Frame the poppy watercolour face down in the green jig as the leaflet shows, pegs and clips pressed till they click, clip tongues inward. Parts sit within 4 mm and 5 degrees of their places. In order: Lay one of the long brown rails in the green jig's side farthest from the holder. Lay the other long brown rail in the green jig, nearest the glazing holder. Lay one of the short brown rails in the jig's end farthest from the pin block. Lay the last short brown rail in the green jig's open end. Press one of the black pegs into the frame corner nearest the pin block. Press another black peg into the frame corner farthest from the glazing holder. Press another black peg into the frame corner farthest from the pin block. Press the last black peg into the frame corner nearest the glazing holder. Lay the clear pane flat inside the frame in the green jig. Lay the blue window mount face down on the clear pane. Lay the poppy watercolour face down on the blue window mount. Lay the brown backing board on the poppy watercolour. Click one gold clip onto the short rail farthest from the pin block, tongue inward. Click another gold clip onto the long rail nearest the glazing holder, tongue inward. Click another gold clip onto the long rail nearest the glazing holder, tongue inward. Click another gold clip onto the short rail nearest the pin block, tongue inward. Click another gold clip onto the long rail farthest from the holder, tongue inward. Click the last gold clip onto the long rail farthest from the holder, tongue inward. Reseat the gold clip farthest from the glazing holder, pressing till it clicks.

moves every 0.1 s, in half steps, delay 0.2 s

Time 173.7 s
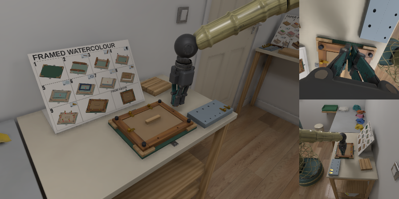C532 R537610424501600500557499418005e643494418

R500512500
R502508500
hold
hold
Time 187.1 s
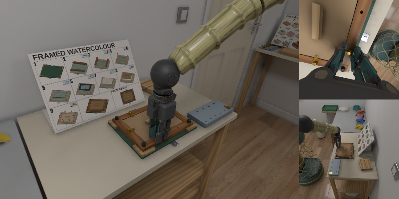C532 R517619380501600500562500422023e610493413

R504460504
R528458517
R554466535
R573482549
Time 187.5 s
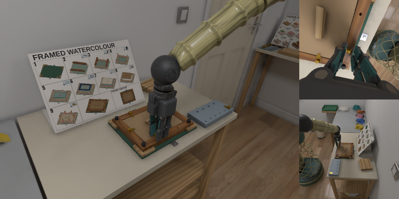C532 R518615380500600500562500422023e613490413

R582494554
R584500554
R584498556
R586500556e603518504
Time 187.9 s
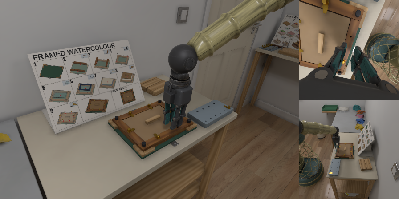C532 R532610390500600500562500422023e631489415

R588500558
R588500558
R586500556
R584498556502500498500
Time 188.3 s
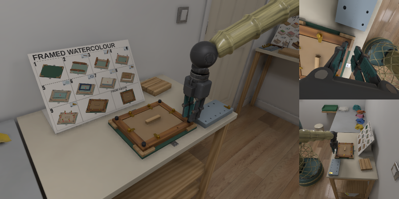C532 R553610404500600499562500422023e661493416

R586500556
R586500556
R584500556
R584498556
